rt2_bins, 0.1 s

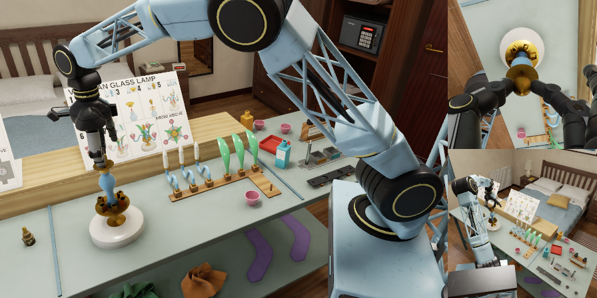R 814 11 1142, 0 0 -100, 48 -87 0, 22, tips 0 -24 176, 30 96 176, 0 21 177, -30 100 174. Base. Camera 283 652 1651, 22 -81 -54, -96 -27 1

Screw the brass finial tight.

0 128 128 128 127 129 92 243 128 128 128 128 128 128 128 128 128 128 128 128 128 128 128
